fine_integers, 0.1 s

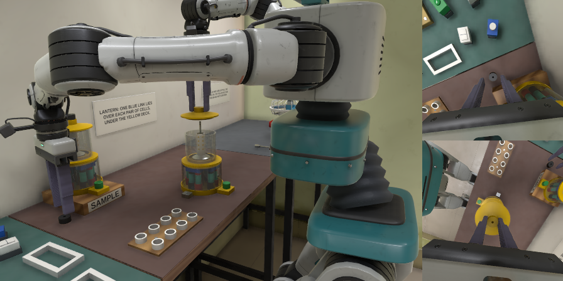R 373 2 243, 0 0 -100, 97 25 0, 30. L 560 327 45, 0 0 -100, 96 -26 0, 47. Base. Camera -83 740 367, 48 -84 -25, -87 -49 -2
37307,151,24316,-19156,-24835,16,3029,56030,32747,4482,-24961,-19054,28,4656,0,0,0

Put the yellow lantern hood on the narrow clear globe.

37307,151,22816,-19150,-24841,19,2542,56036,32752,4466,-24957,-19055,31,4656,0,9,-3
